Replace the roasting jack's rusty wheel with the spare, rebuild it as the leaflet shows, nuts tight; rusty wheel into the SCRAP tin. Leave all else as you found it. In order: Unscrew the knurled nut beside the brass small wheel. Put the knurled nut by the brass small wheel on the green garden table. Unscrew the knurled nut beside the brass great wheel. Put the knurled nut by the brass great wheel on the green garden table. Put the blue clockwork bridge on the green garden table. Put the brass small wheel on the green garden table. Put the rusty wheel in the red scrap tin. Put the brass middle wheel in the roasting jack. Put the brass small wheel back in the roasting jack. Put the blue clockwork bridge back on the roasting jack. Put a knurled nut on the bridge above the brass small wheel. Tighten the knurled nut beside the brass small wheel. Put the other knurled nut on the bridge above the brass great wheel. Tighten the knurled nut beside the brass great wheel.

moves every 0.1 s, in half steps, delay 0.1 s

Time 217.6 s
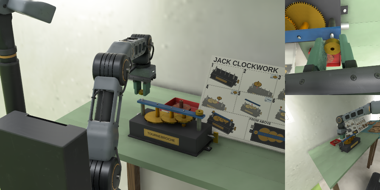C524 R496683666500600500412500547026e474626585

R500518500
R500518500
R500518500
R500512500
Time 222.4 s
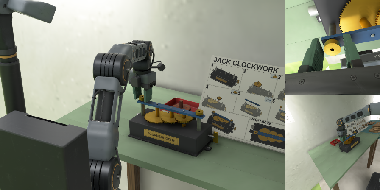C524 R496688666500600500585500447038e474626585

R500502498500390500500
R502502500500390500500
R500502500500388500500
R500502500500388498500
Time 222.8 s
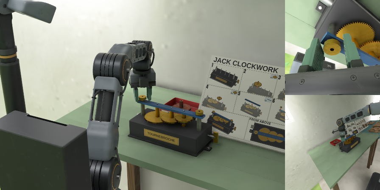C524 R496688666500600500596500528038e474626585

R500502500500390498500
R500502500500390498500
R500502500498390500500
R500502500498390500500
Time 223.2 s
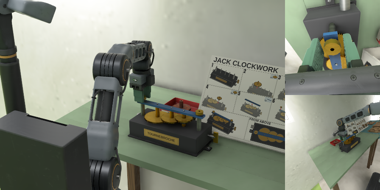C524 R496688666500600500544500590038e474626585

R500504500500390498500
R500502498500390498500
R500502500500390500500
R500502502500392500462
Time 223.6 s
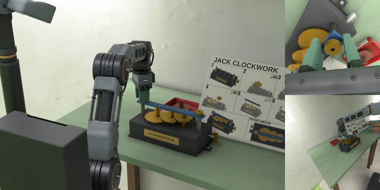C524 R496688666500600500463501593038e474626585

R500502500500402500500
R500502498500418500500
R500502500500452500500
hold
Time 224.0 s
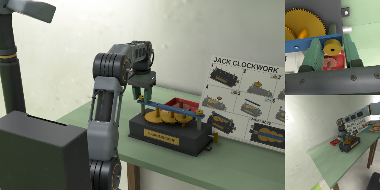C524 R496688666500600500413500550033e474626585

R500502500500498500500
hold
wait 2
R500502500500546500500
R500502500500592500500
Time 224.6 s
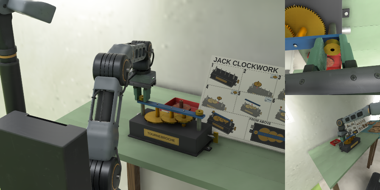C524 R496688666500600500412500547026e474626585

R500502500500610500500
R500502500500610500500
R500502500500610500500
R500502500502610500500
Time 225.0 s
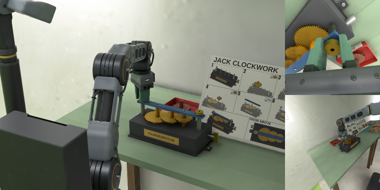C524 R496688666500600500468501595026e474626586

R500502500501610502500
R500502500501612502500
R500502500502612500500
R500502500500610500500
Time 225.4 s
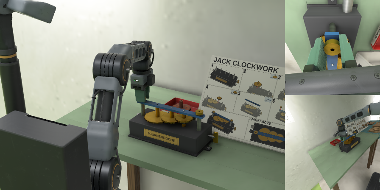C524 R496688666500600500549500587026e474626585

R500502500501610502500
R500502500501610502500
R500502500500610502500
R500502500500612502500
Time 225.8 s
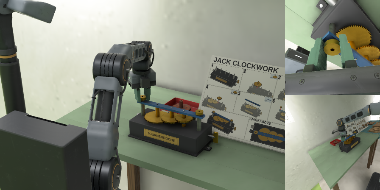C524 R496688666500600500598500522026e474626585

R500502500501612502500
R500502500501610502500
R500502500501610502500
R500502500501610502500
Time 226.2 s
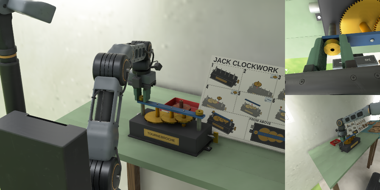C524 R496688666500600500582500442026e474626585

R500502500501610502500
R500502500501610502500
R500502500502612500500
R502502500502612500500
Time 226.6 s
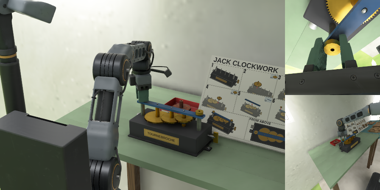C524 R496688666500600499512499401026e474626586

R502502500502610500500
R502502500502610500500
R500502500502610500500
R500502500502604500512
